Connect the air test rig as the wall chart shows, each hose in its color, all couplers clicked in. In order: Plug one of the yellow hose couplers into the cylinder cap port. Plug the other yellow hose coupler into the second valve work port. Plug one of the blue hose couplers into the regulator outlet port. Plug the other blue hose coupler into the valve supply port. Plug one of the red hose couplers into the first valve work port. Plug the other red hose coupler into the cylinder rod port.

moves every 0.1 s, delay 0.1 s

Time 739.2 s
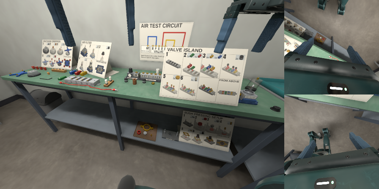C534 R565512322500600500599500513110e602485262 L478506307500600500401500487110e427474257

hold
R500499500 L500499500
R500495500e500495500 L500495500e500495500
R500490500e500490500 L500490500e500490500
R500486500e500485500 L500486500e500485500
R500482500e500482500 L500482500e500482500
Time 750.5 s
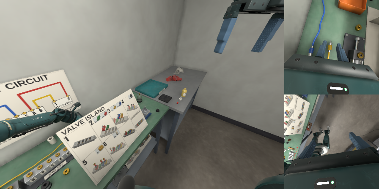C534 R565512322500600500599500513110e602485262 L405639371539577551580500439027e387559279

L499516500
L500514500
L500509500
L500505500
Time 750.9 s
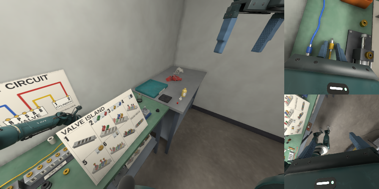C534 R565512322500600500599500513110e602485262 L405645371540577551579499439026e389564280

hold
hold
L500504500500500500474
hold
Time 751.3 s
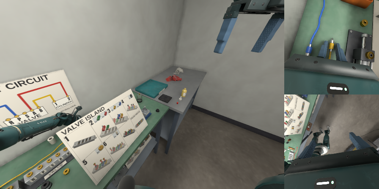C534 R565512322500600500599500513110e602485262 L405645372539576551579500439026e389564280

hold
hold
hold
hold
L502498498
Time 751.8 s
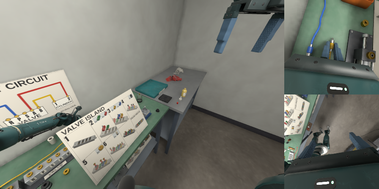C534 R565512322500600500599500513110e602485262 L404645372539576552580500440014e389564280

L503493498498500499500e497490500
L503485497496498498500e496481503
L505480493492496496500e494477501
L506479488488493493500
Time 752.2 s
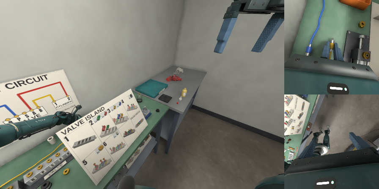C534 R565512322500600500599500513110e602485262 L406642370540577550580497440014e388560280

L506479484484490491500
L505481480479485488500
L505485477476481485500
L505487476475479484500e493492492
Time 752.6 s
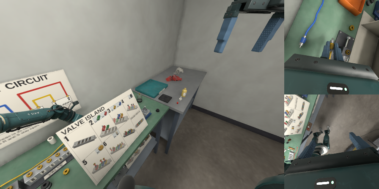C534 R565512322500600500599500513110e602485262 L408632362545582535587468463014e385547279

L504489475474478484500e492499492
L502490477473476485500
L503490479473475485500e495497494
L501490481472475487500e496499495
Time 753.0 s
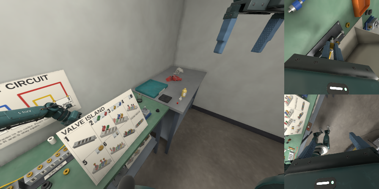C534 R565512322500600500599500513110e602485262 L410627352555581520581442512014e381546275

L500491482471474488500e496501495
L499491484471473490500e496499495
L498492484470473491500e497498496
L498491486470473491500e497500495
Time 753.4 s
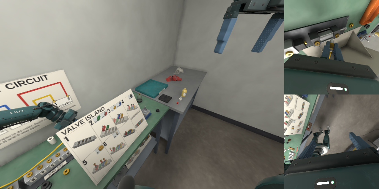C534 R565512322500600500599500513110e602485262 L410624345562578511558445560014e380546273

L498492487471473491500e496501494
L498495487473475491500
L499499489475478491500
L499502492480482492500e497511494
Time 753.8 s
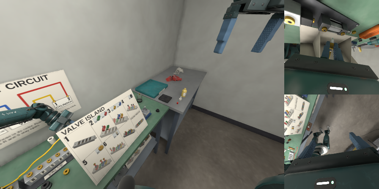C534 R565512322500600500599500513110e602485262 L409620339570571504520474595014e378546271

L499503494485487494500e498509495
L499504496491492496500e500505500
L501504499496496498500e501503501
L501503499498498499500e500503500
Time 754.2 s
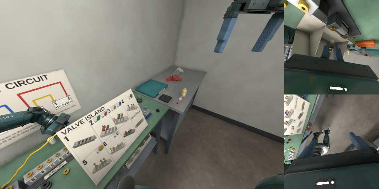C534 R565512322500600500599500513110e602485262 L409621336576565504498497600014e378549269

L500501500
hold
hold
hold
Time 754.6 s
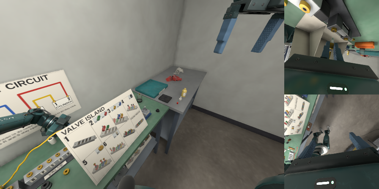C534 R565512322500600500599500513110e602485262 L409622336576565504496499600014e378550269

hold
hold
L499503500
L499506499
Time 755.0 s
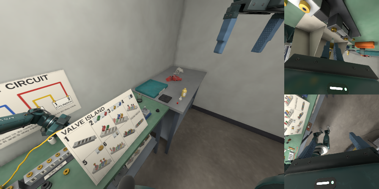C534 R565512322500600500599500513110e602485262 L408623336576565504496498600014e378550270

L500509499500500501500
L500509500
L500507500
L499506500
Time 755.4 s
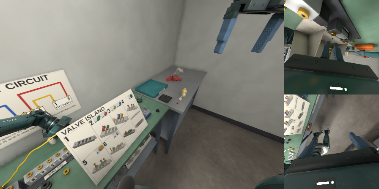C534 R565512322500600500599500513110e602485262 L408626336576565504496499600014e378552270

L499507499
L500507499
L500507500
L500508499499500501500
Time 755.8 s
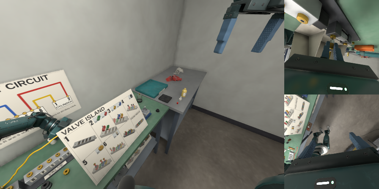C534 R565512322500600500599500513110e602485262 L408628336576565504496498600014e379553271

L500508498
hold
hold
L499510498
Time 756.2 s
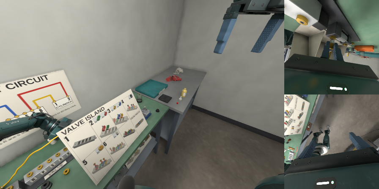C534 R565512322500600500599500513110e602485262 L408629336576565504496498600014e379554271

L498513497
L498515497498500502500
L498516497
L498513497
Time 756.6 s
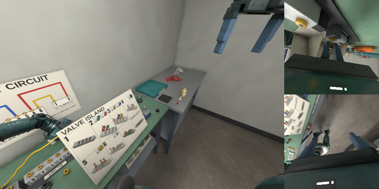C533 R565512322499600500599501513110e602485262 L408630336577564504496499600014e380556272

L498512497
L499507498499500502500
L500502499500500502500
L500499500
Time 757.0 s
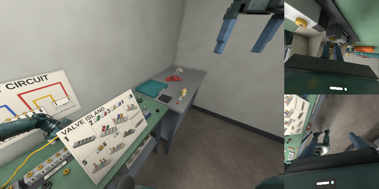C534 R565512322500600500599500513110e602485262 L408630336576565504496498600014e380555271

L501497501500500500500
hold
hold
L500497501501501500511
hold
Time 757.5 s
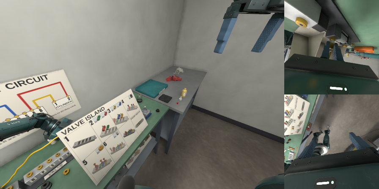C534 R565512322500600500599500513110e603485262 L408630335576565504496499600014e380555271

L500499500500500500500
hold
L498501499499499500500
L494502498499498502500
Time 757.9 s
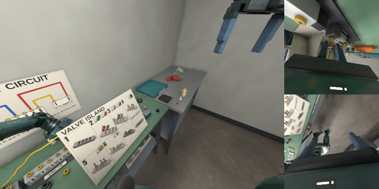C534 R565512322500600500599500513110e602485262 L408630336576565504496498600025e380555271

L488501496498497506500
L482499492496495509500
L473498487493493513536
L464497481490492517500e487483478
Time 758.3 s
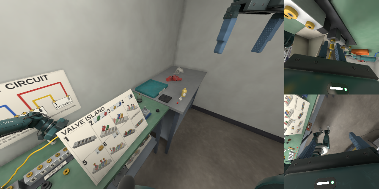C534 R565512322500600500599500513110e602485262 L402630333568573505490503599025e377551268

L458497474489490520500e484487473
L455498468487489521500e486488470
L454498465486489522500e488491473
L455499464486489523500e490494474
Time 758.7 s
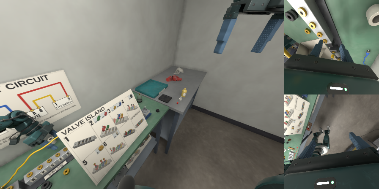C534 R565512322500600500599500513110e602485262 L383629321542591499472515595059e371545257

L456501463487490524500e491498476
L457501463489491524500e493499477
L458502462489493524500
L459504462490494525500
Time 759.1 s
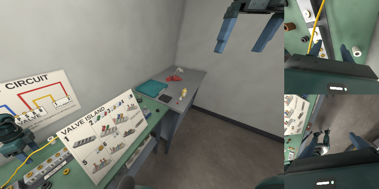C534 R565512322500600500599500513110e602485262 L361629302504599483450516585061e367543244

L462504464491494525500e496503483
L465505465492494524500e498505487
L470506470493495520500e499505490
Re499500500 L476506476495496516500e499506493
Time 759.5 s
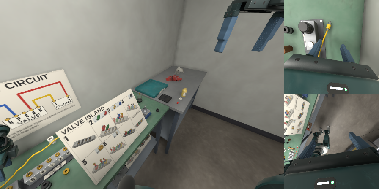C534 R565511322500600500599500513110e602485262 L346630287472592471438506578061e365544237

L484506483497496512500e501505495
L491505490499497507500
L496503495499499503500
L499501498500500501500
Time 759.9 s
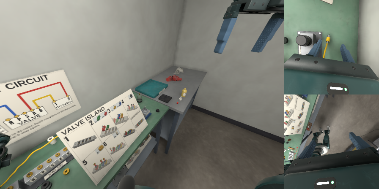C534 R565512322500600500599500513110e602485262 L341633282463587467434500575061e365546236

hold
L500500500500500500500
hold
hold
L500503499500500500462
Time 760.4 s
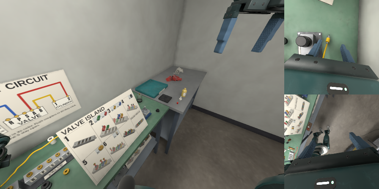C534 R565512322500600500599500513110e602485262 L341633282462587467434500575061e365546236

L499506497
L499510494501500499500
L499513491
L498517491501501499500
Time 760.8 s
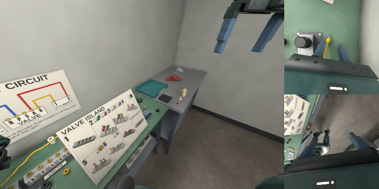C534 R565512322500600500599500513110e602485262 L340635280463587468434500575038e365546235

L498520491501501498500
L499518494
L500515497
L500510499
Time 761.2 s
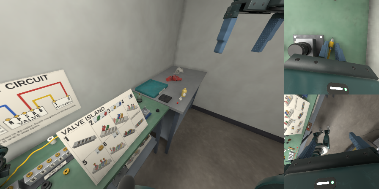C534 R565512322500600500599500513110e602485262 L340643277464588469435500576023e365548235

L500505499
L500504499500500500478
hold
L500504499500500499500
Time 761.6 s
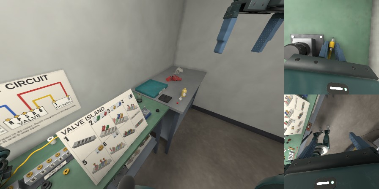C534 R565512322499600500599501513110e602485262 L339646277464588469435500576023e365549237

hold
hold
hold
hold
L501499501
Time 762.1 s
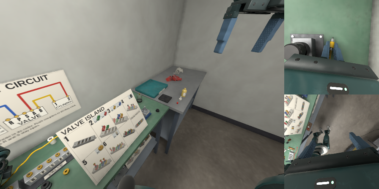C534 R565512322499600500599501513110e602485262 L339645277464588469435500576014e365549237

L502494504499500497500
L506488509499502494500
L511485514500504491500
L517482521500507486500
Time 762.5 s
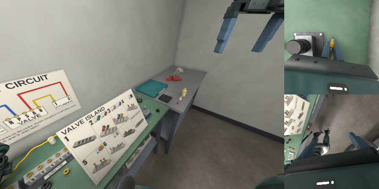C534 R565512322500600500599500513110e602485262 L342642279469590469437505577014e365548236

L523480528499510482500
L529481533499514479500
L535482535501517476500
L538482535503518476500
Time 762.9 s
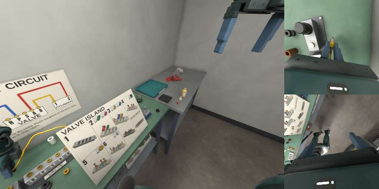C534 R565512322500600500599500513110e602485262 L353634292492596472456521587014e366547240

L540483533504518476500
L542483530505519476500
L543483527506519476500
L544484523507518476500
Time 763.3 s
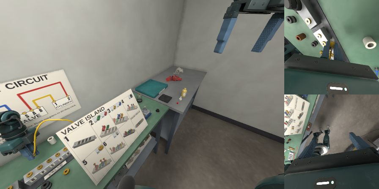C534 R565512322500600500599500513110e602485262 L371626306520595477492525597014e368547248

L544486520508516476500
L539490518508514478500
L533496514507512481500
L525501510506509485500
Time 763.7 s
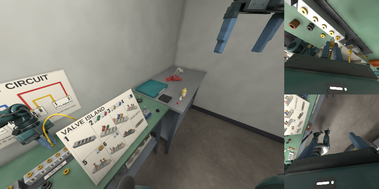C534 R565512322500600500599500513110e602485262 L391620316549585480525509597014e371550256

L517503507504506488500
L509504504502503492500
L504505501501500496500
hold
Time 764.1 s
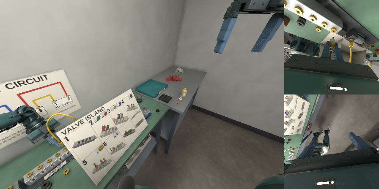C534 R565512322500600500599500513110e602485262 L396622318558579480531502595014e372553259

hold
hold
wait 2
L499504499499501496500
L499508498498501493500
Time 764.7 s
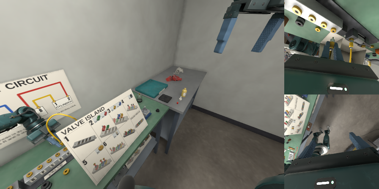C534 R565512322500600500599500513110e602485262 L396622318559578480530501595014e372553259

L500509499
L500509499
L500507499
L500506499
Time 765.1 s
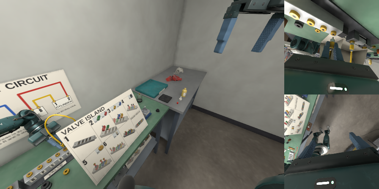C534 R565512322500600500599500513110e602485262 L396626317564574479531501595014e374556261

L500507500
L500507500
L500508499
L500510498
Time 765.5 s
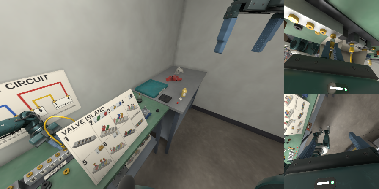C534 R565512322500600500599500513110e602485262 L396628317564574479531501595014e374557262

L500510498499500501500
hold
hold
L500510498
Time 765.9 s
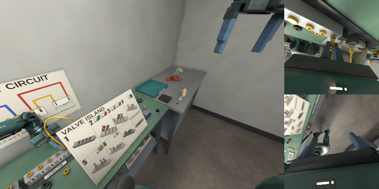C533 R565512322500600500599500513110e602485262 L395629317564574479531500595014e374558262

L499512497
L499513497499500502500
L498511497
hold
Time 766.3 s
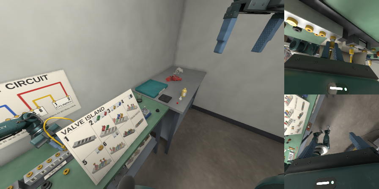C533 R565512322499600500599501513110e602485262 L395630318564574479531500595014e374558263

L499511498
L499507498499500501500
L500504499
L500502500500500500500
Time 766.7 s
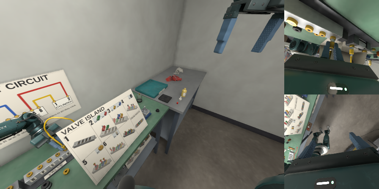C534 R565512322500600500599500513110e602485262 L395630317564574479531501595014e375558262

L500500500
hold
hold
L500500500500500500510
hold
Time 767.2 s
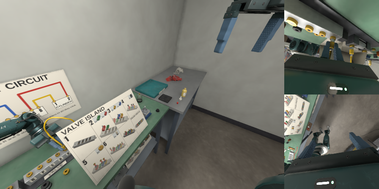C534 R565512322500600500599500513110e602485262 L396630317564574479531500595014e375558262

hold
hold
L499500501500500501500
L496500501500499502500
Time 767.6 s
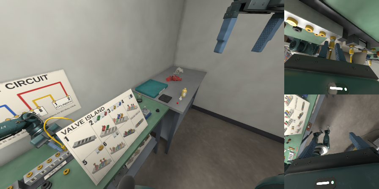C534 R565512322500600500599500513110e602485262 L396630317564574479531500595024e375558262

L491500502500497505500
L486499502499494509500
L482497501497491513500
L477497500495487518500
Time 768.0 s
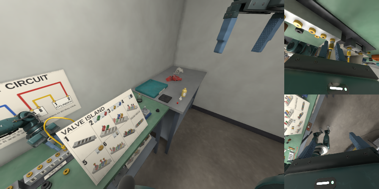C534 R565512322500600500599500513110e602485262 L391630318557580482524504597024e374557261

L475497497493485521500
L474496494491483523500e495482494
L474496492490481523536e496485494
L475496490490480523500e497489495
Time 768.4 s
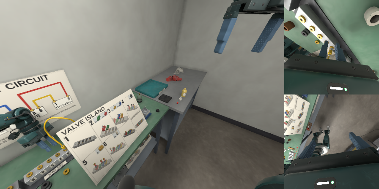C534 R565512322500600500599500513110e602485262 L378628316529594482491521597024e371548256

L474496489490480524500
L473495489492480525500
L474495488493480525500
L473495488495479525500
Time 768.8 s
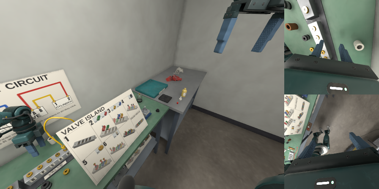C534 R565512322500600500599500513110e602485262 L366626310499597474453522586059e370545255

L473496488497479525500
L473496487497479524500
L476496489498481522500
L482497491499484518500
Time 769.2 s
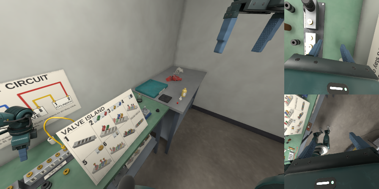C534 R565512322500600500599500513110e602485262 L356624306477592467427505568060e370544255

L487499493500488513500
L492500495500492508500
L496500497500496504500
L498500499500499502500
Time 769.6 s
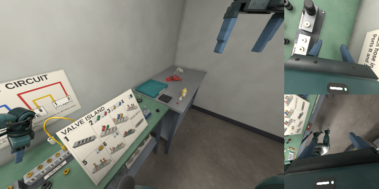C534 R565512322500600500599500513110e602485262 L351623303467586462417492555060e370544256

hold
hold
B500500499
B503498491
B508495477
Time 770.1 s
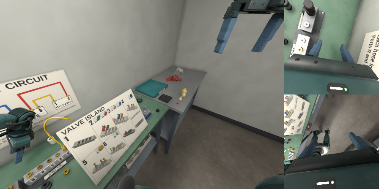C534 R565512322500600500599500513110e603485262 L351623303466586462417491554060e371544257

B513491461
B517488448
B519486439
B521484434
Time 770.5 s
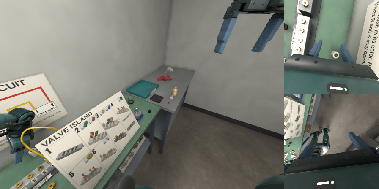C534 R565512322500600500599500513110e602485262 L351624303466586462417491555060e370544256

B521484433
B519486438
B517488447
B513491459
